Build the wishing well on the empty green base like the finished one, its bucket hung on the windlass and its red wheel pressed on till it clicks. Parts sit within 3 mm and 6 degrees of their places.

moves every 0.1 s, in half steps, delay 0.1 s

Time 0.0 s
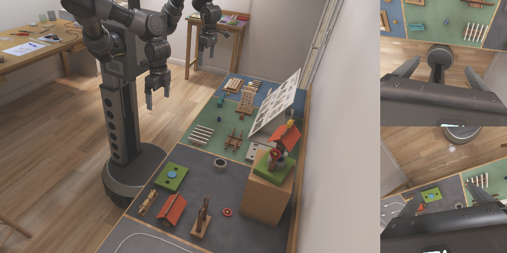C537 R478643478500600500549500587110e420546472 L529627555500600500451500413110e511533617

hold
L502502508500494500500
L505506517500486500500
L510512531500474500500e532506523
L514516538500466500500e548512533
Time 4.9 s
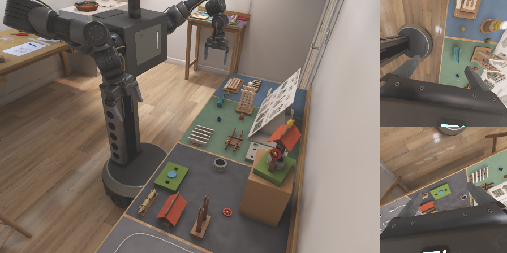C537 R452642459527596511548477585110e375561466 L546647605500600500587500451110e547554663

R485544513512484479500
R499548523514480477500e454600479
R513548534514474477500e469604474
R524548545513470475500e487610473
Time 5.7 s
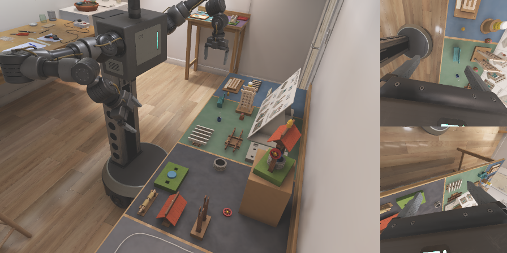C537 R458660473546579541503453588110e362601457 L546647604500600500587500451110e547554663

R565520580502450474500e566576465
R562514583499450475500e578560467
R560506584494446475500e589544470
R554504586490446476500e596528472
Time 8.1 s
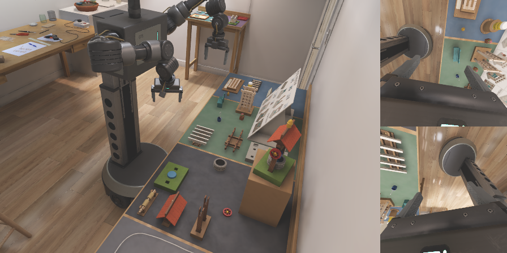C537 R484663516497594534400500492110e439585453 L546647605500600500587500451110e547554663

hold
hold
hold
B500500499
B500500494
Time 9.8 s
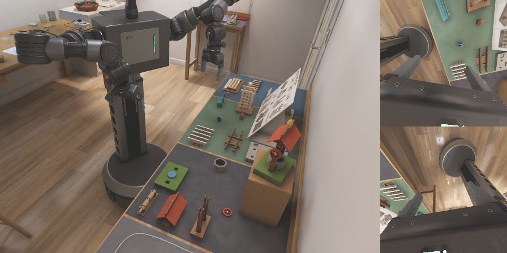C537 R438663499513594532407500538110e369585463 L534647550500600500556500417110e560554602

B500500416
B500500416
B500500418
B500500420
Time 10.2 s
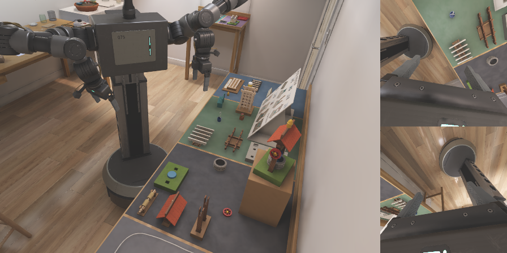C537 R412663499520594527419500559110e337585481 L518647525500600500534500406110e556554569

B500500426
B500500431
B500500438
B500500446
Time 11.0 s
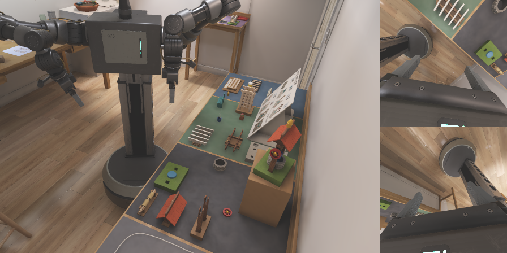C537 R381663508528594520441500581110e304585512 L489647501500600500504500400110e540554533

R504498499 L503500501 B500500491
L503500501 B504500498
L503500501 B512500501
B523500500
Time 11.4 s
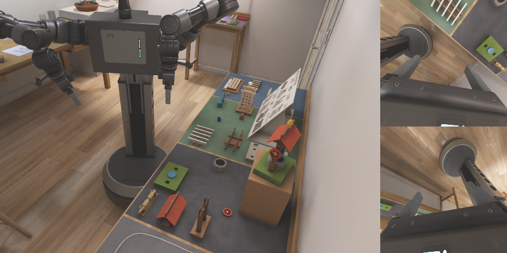C537 R379663509528594519443501582110e302585516 L487647499500600500501500400110e538554528

B533500500
R500504492 B542500500
B551500500
B558500500
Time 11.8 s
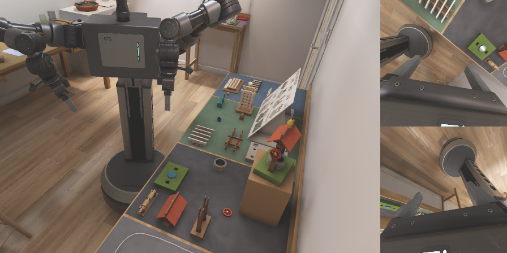C537 R379663494528594519443501582110e302585503 L487647484500600500501500400110e538554516

B564500499
B569500499
B571500499
B573500500
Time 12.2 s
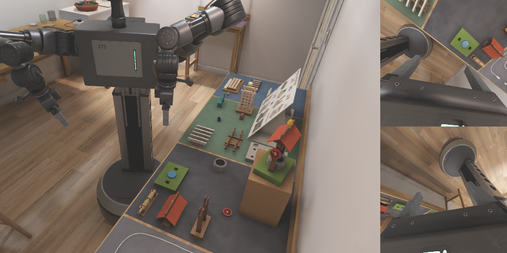C537 R380663467528594519443501582110e302585478 L488647457500600500501500400110e538554490

B571500500
B568500499
B564500499
B560500499
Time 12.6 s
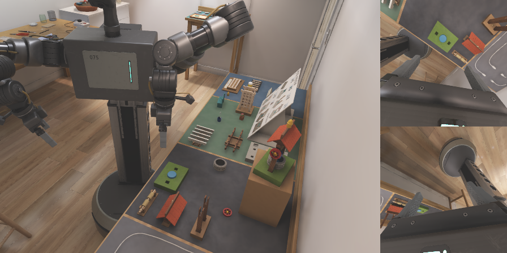C537 R380663438528594519443500582110e302585449 L488648428500600500501500400110e539554460

B553500500
B544500500
B535500500
R500498506500500500500 B525500500
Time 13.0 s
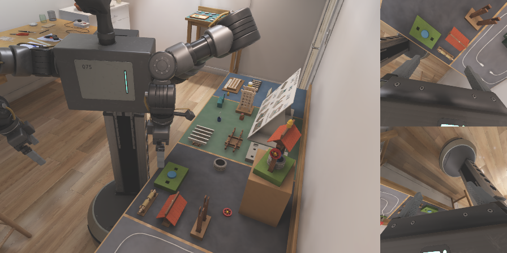C537 R380663415528594520443500582110e303585423 L488648404500600501501501400110e539554434

B515500500
B505500501
B500500507
B499500517
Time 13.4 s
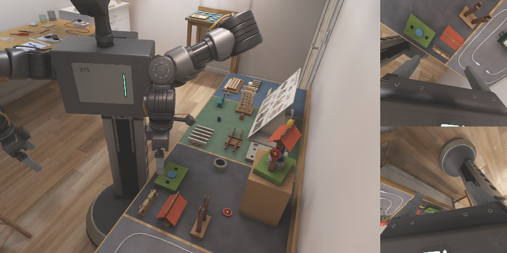C537 R380663411528594520443500582110e303585418 L488648402500600500502500400110e539554431

B500500528
R504500499 L504502499 B500500538
R505500496 L506502498 B500500547
B500500556
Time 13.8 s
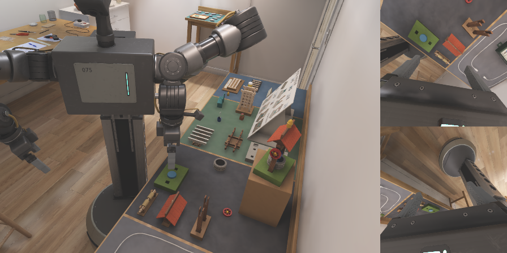C537 R388663408527594522436500577110e309585411 L497647407500600500510500400110e544554439

B500500563
B500500569
L501500502500498500500 B500500574
B500500579
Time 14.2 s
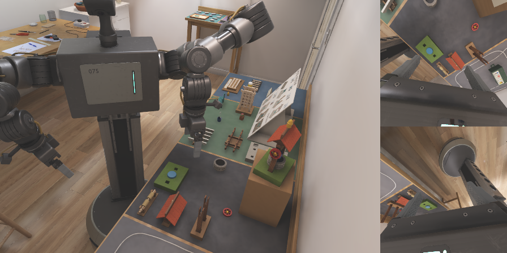C537 R408663403522594526423500564110e328585391 L514647422500600500528500404110e554554461

B500500583
B500500585
B500500584
R501500502 L501498502 B500500583
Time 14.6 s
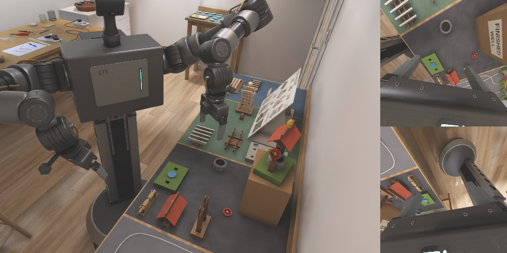C537 R433663401515594531410500544110e358585371 L532648446500600500551500414110e561554492

B500500582
B500500578
L498500501 B500500574
B500500568
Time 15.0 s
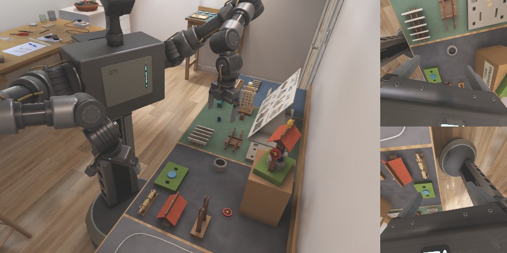C537 R460663406506594534402500519110e399585357 L544647475500600500571500430110e560554531

B500500560
B500500553
R497500499 B500500544
L499500498 B500500535
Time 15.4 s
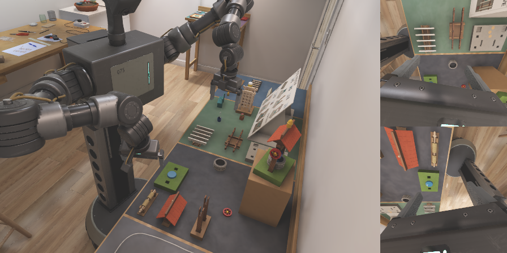C537 R474663412502594534400500505110e418585355 L547647492500600500581500441110e556554547

L499500498 B500500524
R497498499 L499500496 B500500514
L499498496500502500500
R497500497
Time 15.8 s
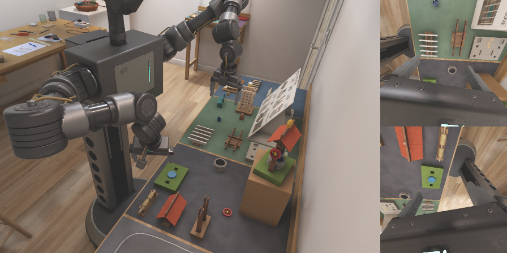C537 R479663415499594534400500498110e430585354 L548648499500600500584500446110e552554557

hold
hold
hold
R524506516500500500470
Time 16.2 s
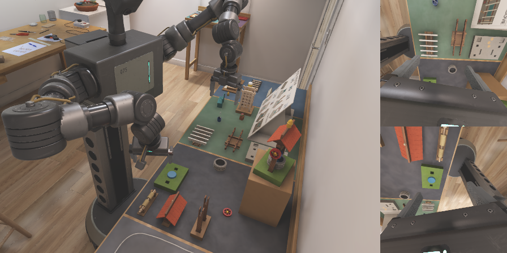C537 R479663414500594534400500499110e430585354 L548647499500600500584500445110e552554557

R551514530
R579522546
R597526556
R603526560e612510555
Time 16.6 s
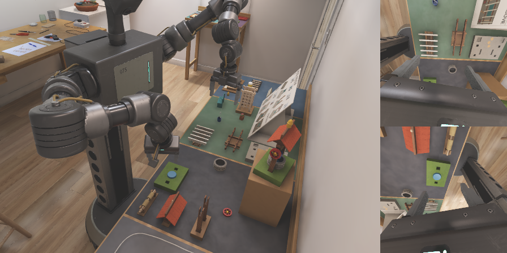C537 R490666421499594534400500498080e440586358 L547647499500600500584500445110e552554557

R603526562
R603528560
R601528561
R603528560
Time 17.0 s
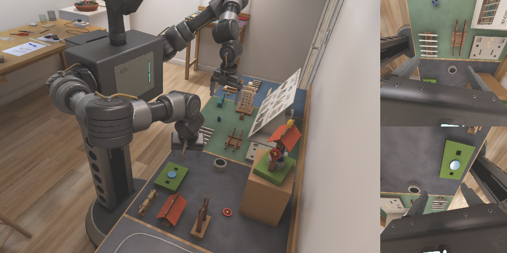C537 R511672433499594534400499498080e462589369 L548647499500600500584500445110e552554557

R605528560
R602530558e579518586
R599534557e572518591
R597546556
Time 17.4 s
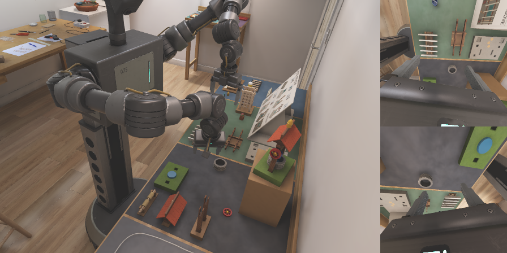C537 R531677445499594535400499498080e479594385 L548647499500600500584500445110e552554557

R589558552
R564564537
R538562522
R516540505499502498500
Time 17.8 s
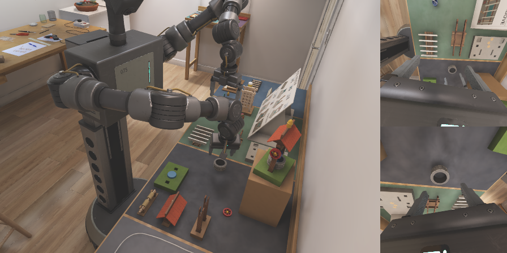C537 R547690455499594534400499498080e493604405 L548647499500600500584500445110e552554557

R504516499
hold
hold
hold
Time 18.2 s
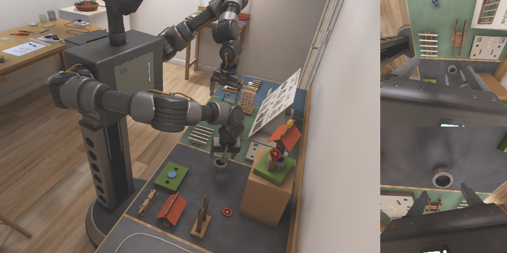C537 R547693455500594534400500499080e493606406 L548647499500600500584500445110e552554557

R499520503
R497540503
R497556503
R500552500
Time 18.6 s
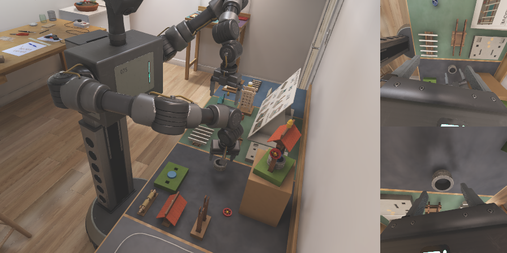C537 R547699455500594534400500499080e494610406 L548647499500600500584500445110e552554557

R500542500
R500526500
hold
R498504501
